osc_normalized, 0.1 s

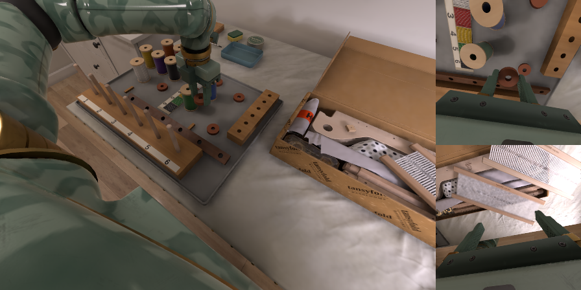R 537 -430 323, 0 0 -100, 0 -100 0, 110. L 484 318 109, 0 1 -100, -7 -100 -1, 41. Base. Head 36 57. Camera 194 41 463, 44 32 -84, 59 -80 0

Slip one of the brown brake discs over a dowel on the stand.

[0.000, 0.000, 0.000, 0.000, 0.000, 0.000, -1.00, -0.114, 0.032, 0.073, 0.001, 0.006, 0.006, 0.44, 0.000, 0.000, 0.000, 0.000, 0.000]
